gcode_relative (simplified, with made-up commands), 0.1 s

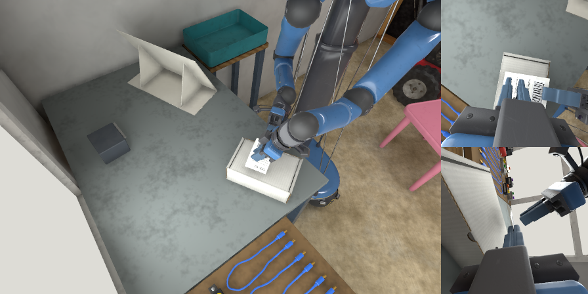R 411 -287 992, 94 -32 -14, 13 -5 99, 0. L 487 -319 1013, -15 -44 -88, -95 31 0, 14. Base. Camera 976 -380 1720, -58 -7 -81, -12 99 0

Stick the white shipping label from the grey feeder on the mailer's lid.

T1 G91 G1 X-0.9 Y0.2 Z-6.2 A0.0 B0.0 C0.0 S0.0
T2 G91 G1 X0.0 Y0.0 Z-7.4
